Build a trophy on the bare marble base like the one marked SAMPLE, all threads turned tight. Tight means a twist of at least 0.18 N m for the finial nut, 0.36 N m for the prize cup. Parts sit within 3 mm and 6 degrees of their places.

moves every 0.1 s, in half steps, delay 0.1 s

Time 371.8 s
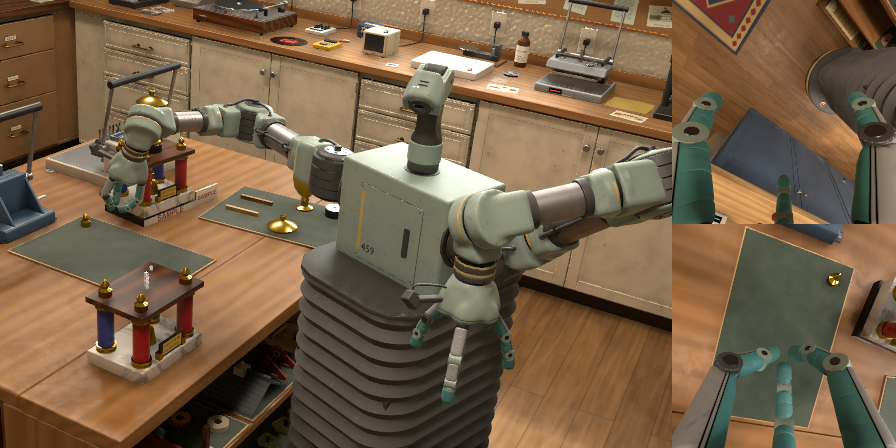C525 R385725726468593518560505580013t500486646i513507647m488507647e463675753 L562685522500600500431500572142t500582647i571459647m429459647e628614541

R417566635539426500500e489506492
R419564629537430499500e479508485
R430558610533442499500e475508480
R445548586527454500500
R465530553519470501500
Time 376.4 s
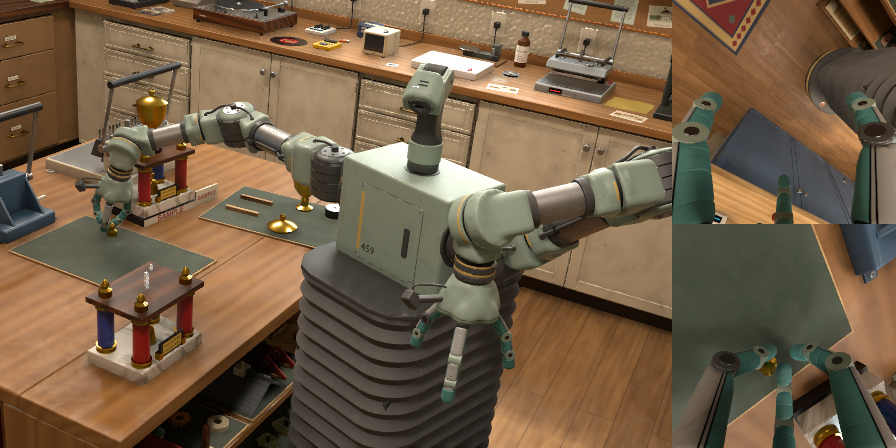C525 R372750755476596514500486599023t500479648i516509647m484510647e454675746 L562685522500600500431500572142t500582647i571459647m429459647e628614541

R524466487481500467500
R528480485483500469500
R525488486486500475500
R517492490490500483500
R510494492
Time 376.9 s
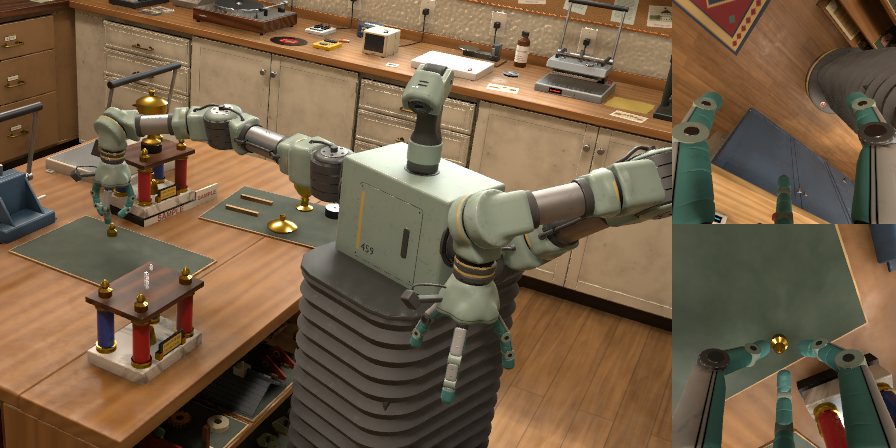C525 R376744753496600503499497600038t500473647i523513647m477514647e447675740 L561685522500600500431500572142t500582647i571459647m429459647e628614541

hold
hold
hold
hold
R502512504
R501526506
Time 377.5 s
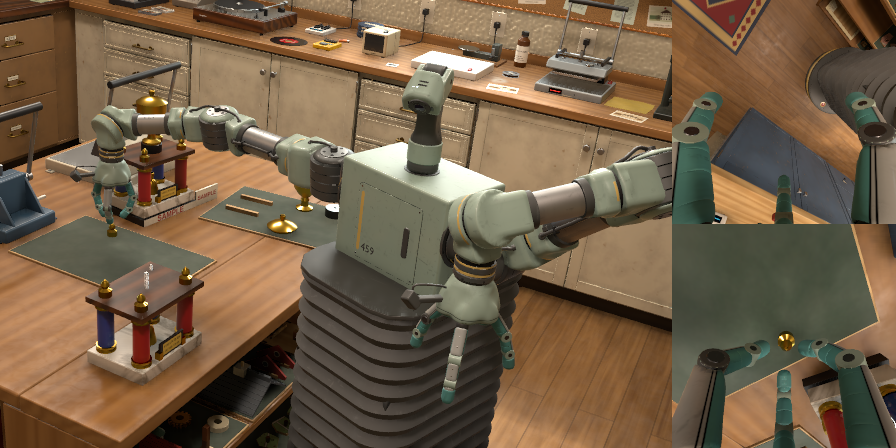C525 R377744752500600500498500600038t500473647i523513647m477514647e445675738 L561685522500600500431500572142t500582647i571459647m429459647e628614541

R501540506
R500546503t500504500i496498500m504497500
R502546501t500505500i495497500m505497500
R502544501500500500500t500505500m505497500
R503530502t500505500i495497500m505497500
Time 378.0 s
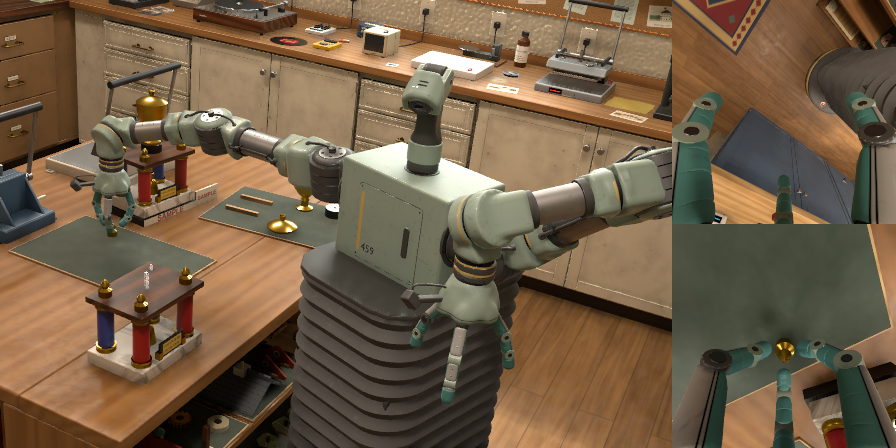C525 R377751753500600500498500600031t500476647i521512647m479512647e443677735 L561685522500600500431500572142t500582647i571459647m429459647e628614541

Rt500505500i495497500m505497500
Rt500505500i495497500m505497500
Rt500501499i498499499m502499499
Rt500504498i493497497m507497497
Rt500508496i489494494m511494494
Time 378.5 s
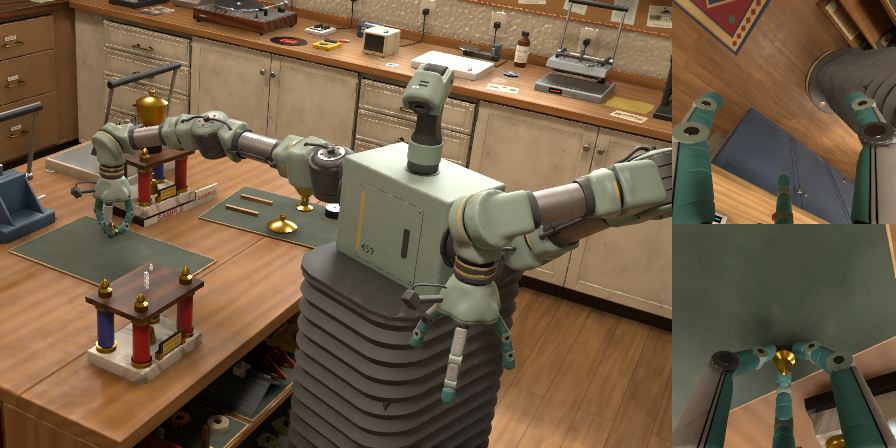C525 R377755753500600500499500600022t500481647i517509647m484509647e442678734 L562685522500600500431500572142t500582647i571459647m429459647e628614541

R502496497500498500500t500510496i487493493m513493493
R508476486500492500500
R515450469500482500500
R527418444500466500500
R539396417500452500500
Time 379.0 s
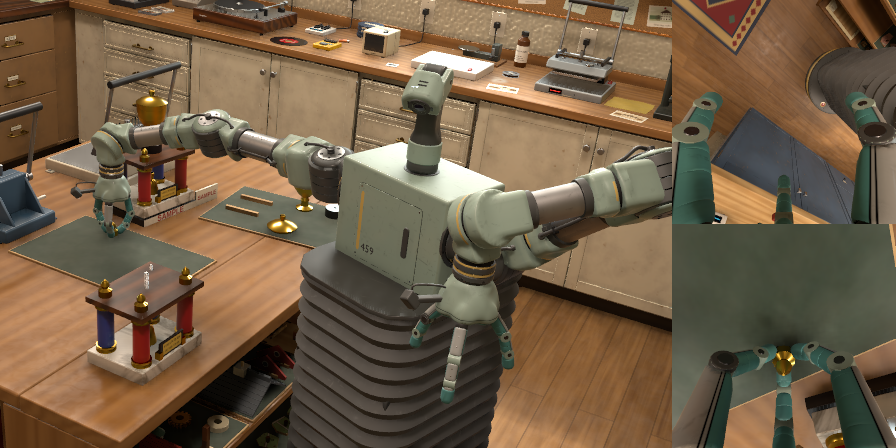C525 R377753751500600500495500600020t500482646i516509646m485509646e444677736 L561685522500600500431500572142t500582647i571459647m429459647e628614541

R548386397499438502500
R553386383499430502500
R556388375500424500500e531488529
R558390372500422500500e515494513
R559390371500422500500
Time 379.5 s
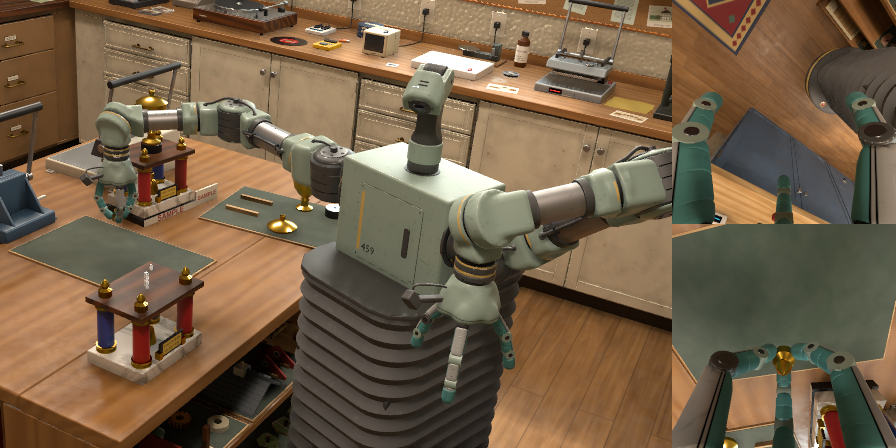C525 R385733732500600500458500591019t500482646i516509646m485509646e454672746 L562685522500600500431500572142t500582647i571459647m429459647e628614541

R560392369500422500500
R562396367500422500500
R564404364500420500500
R567424356498414499500
R569446350500410497500
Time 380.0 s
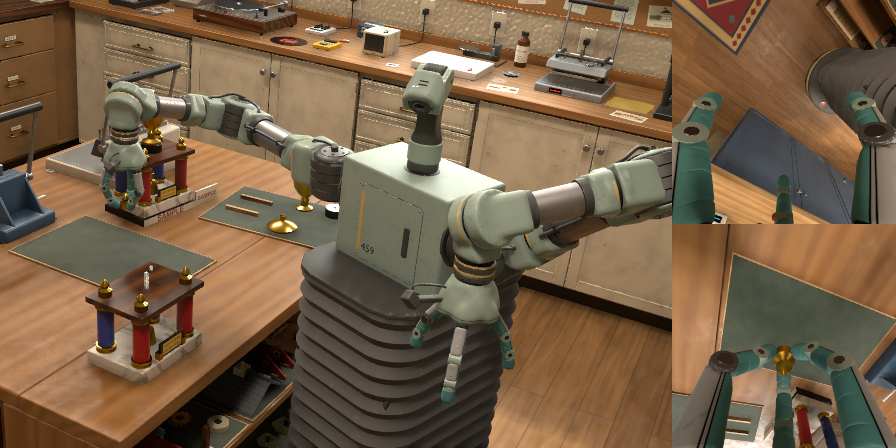C525 R396713707499600500418499557019t500482646i516509646m485509646e453670745 L561685522500600500431500572142t500582647i571459647m429459647e628614541

R572468345500406497500
R572482343501406498500
R572492345500408500500
R571496347498410499500e433500414 Le498500499
R570500351498410499500i488495494e440484409
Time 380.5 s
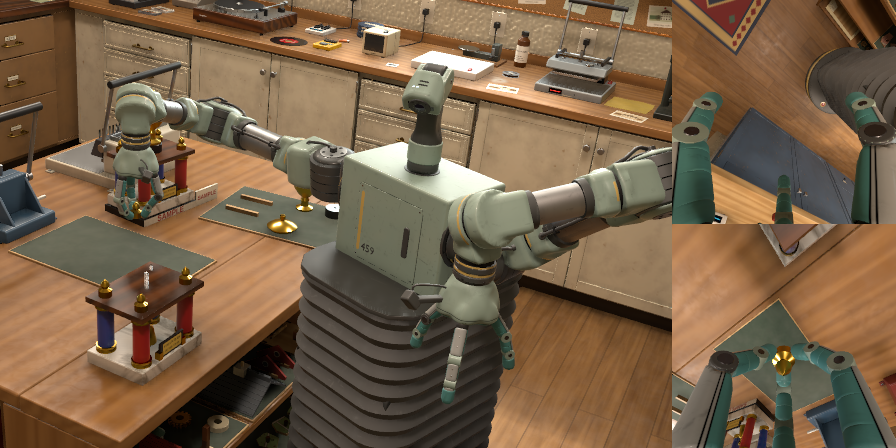C525 R409707677500600501400500499019t500482646i516509646m485509646e442671734 L561685522500600500431500572142t500582647i571459647m429459647e628614541

R568502355498412499500e443464404
R561508372500422500500e452458412
R550514394500436500500e461468424
R534512431498456499500e475480446
R521508463498476499500e486492468
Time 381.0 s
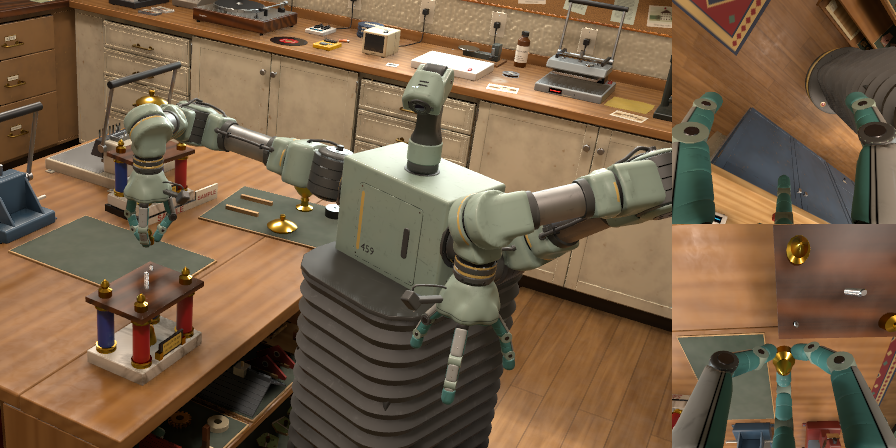C525 R420708650500600501415500447019t500482646i515509646m485509646e431666717 L562685522500600500431500572142t500582647i571459647m429459647e628614541

Re495494487
R504500498
hold
hold
R500502500500506500500
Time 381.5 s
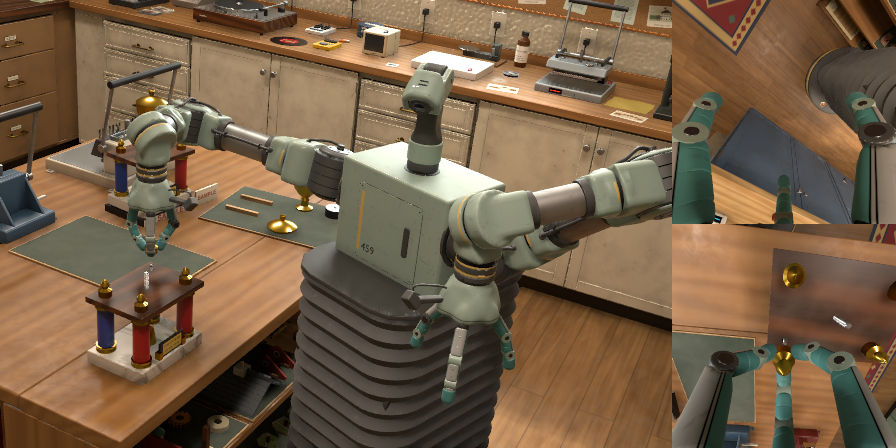C525 R423710645500600500422500438019t500482646i515509646m485509646e430665714 L562685522500600500431500572142t500582647i571459647m429459647e628614541

R500510500500514500500
R500518500500524500500
R502524501500530500500
R503526500500528500500
R503526500499524502500
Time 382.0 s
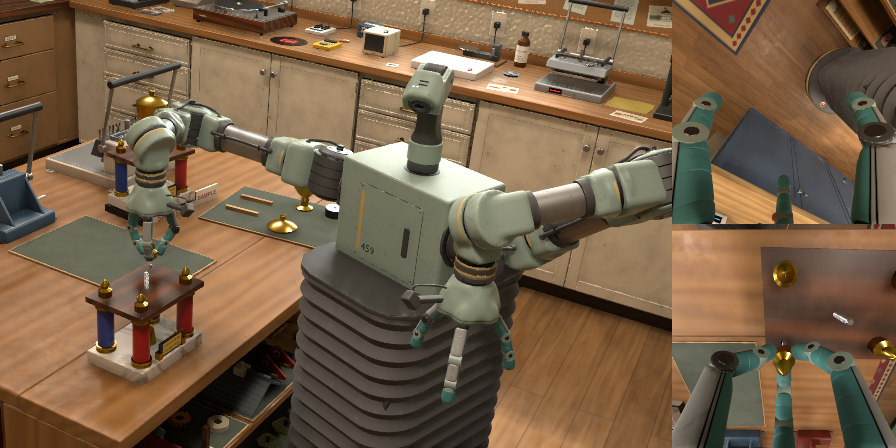C525 R422713645500600500415500448019t500482646i515509646m485509646e430666714 L562685522500600500431500572142t500582647i571459647m429459647e628614541

R503526500499516502500
R502524501500510500500
R502518501500506500500
hold
hold
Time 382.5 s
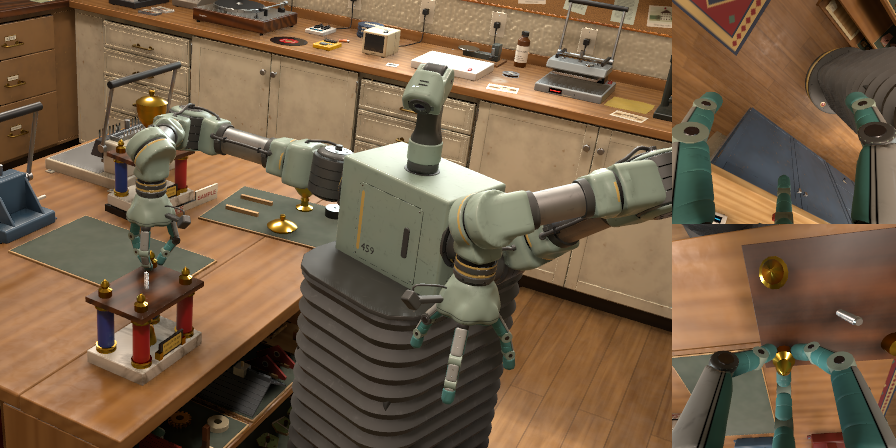C525 R422718645500600500410500456019t500482646i515509646m485509646e430668714 L562685522500600500431500572142t500582647i571459647m429459647e628614541

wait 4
R500498503
hold
hold
hold
R500500503t500507497i491496496m509494495
R500502503500508500500t500506497i492497497m509495496
R500504503500550500500t500504498i494498498m507496497
R500502503500598500500t500505498i493497497
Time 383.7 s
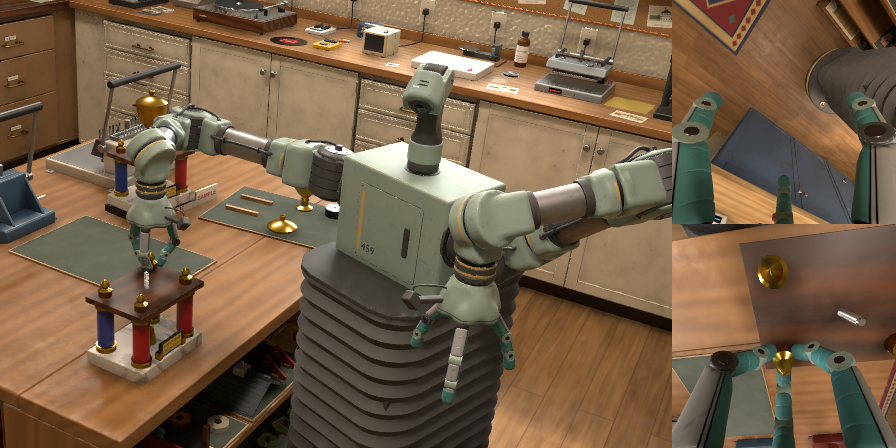C525 R422718645500600500410500457020t500482646i516509646m485509646e430669714 L562685522500600500431500572142t500582647i571459647m429459647e628614541

R500502503500638500500t500506497i492497496m508495496
R500500503500658500500i491497496
R500500503500666500500
R500500503500668500500i491498497
R500500503500668500500
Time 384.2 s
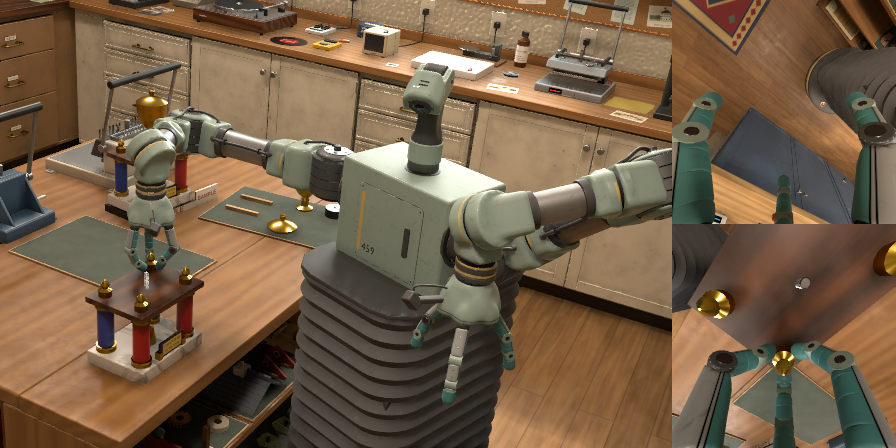C525 R422719645500600500406500535020t500481646i516508646m485509646e430671714 L562685522500600500431500572142t500582647i571459647m429459647e628614541

R500500503500668500500
R500500503500668500500
R500500503500668500500
R500500503500668500500
R502500501500670500500
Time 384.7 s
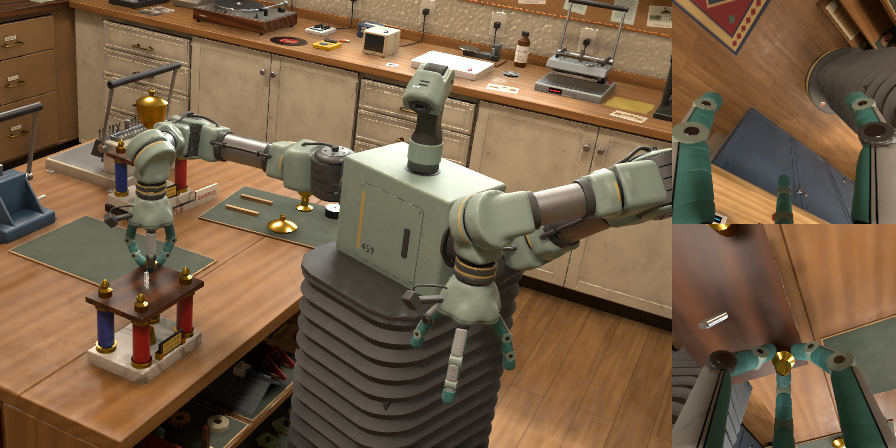C525 R422719645500600500490500600020t500481646i516508646m485508646e429674714 L562685522500600500431500572142t500582647i571459647m429459647e628614541

R502500501500670500500
R502500501500670500500
R500500503500668500500
R502500501500668500500
R502500501500668500500
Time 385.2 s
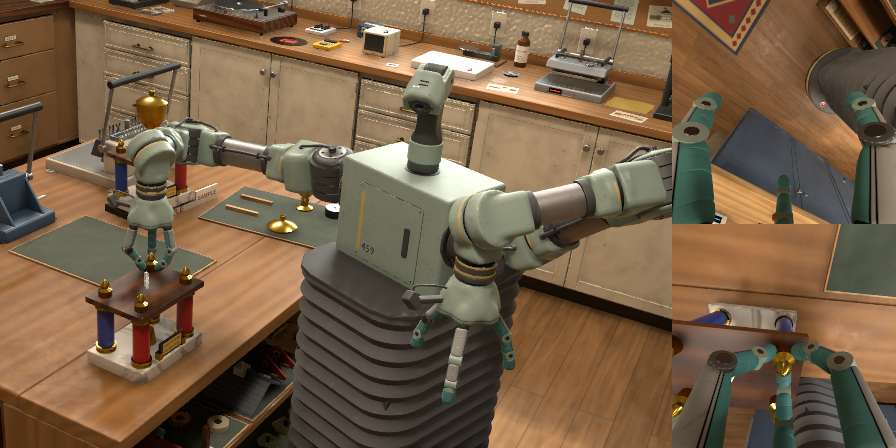C525 R422719645500600500585500552020t500482646i515509646m484509646e429677713 L562685522500600500431500572142t500582647i571459647m429459647e628614541

R502500501500668500500
R502500501500668500500
R502500501500668500500
R502500501500668500500
R502500501500668500500
